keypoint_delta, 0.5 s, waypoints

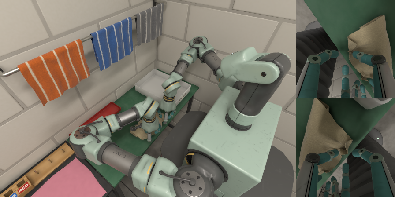R 78 759 571, -9 99 -10, 80 1 -59, 39, tips 0 -28 146, 23 13 147, -24 14 146. L -5 756 464, 4 100 4, -79 0 61, 40, tips 0 28 147, 25 -14 147, -24 -14 147. Base. Camera 1625, -2 72 70, 100 3 0

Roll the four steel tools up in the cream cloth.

R500486505498501503505500498t500500500i500500500m500500500 L498491511493499492491500490t500500500i500500500m500500500 B500500500
